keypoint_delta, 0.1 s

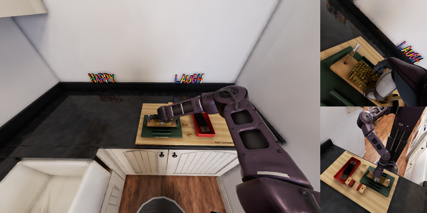R 10 547 429, 0 100 0, 2 0 100, 44, tips 12 11 105, 19 67 105, 5 68 105, -8 36 47, -17 32 46. Camera 621, 0 70 71, 100 0 0

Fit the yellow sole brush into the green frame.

R500517500500499515499499485t503535489i499480496m500481495r500500500l501500500
